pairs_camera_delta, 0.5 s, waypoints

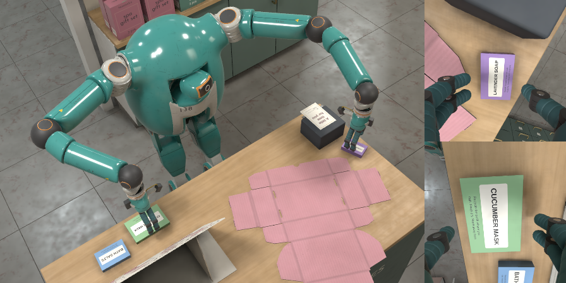R -224 250 1634, 7 63 77, 56 62 -55, 101, tips 0 -61 145, 12 57 147, -12 57 147. L 514 -7 1765, 8 63 78, 59 -66 47, 64, tips 0 42 145, 12 -39 147, -12 -39 147. Base. Camera 1459, -8 -63 -77

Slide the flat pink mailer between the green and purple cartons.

R: position x=-1 y=-10 z=-12 rotation rx=+0.1 ry=-0.1 rz=+0.0 grip=+6 thumb thumb_x=+0 thumb_y=-2 thumb_z=+0 index index_x=+0 index_y=+4 index_z=+0 middle middle_x=+0 middle_y=+4 middle_z=+0 | L: position x=-1 y=-10 z=-12 rotation rx=+0.1 ry=-0.1 rz=+0.0 grip=+4 thumb thumb_x=+0 thumb_y=+0 thumb_z=+0 index index_x=+0 index_y=-3 index_z=+0 middle middle_x=+0 middle_y=-3 middle_z=+0 | base forward=+0 left=+0 turn_left=+0.0
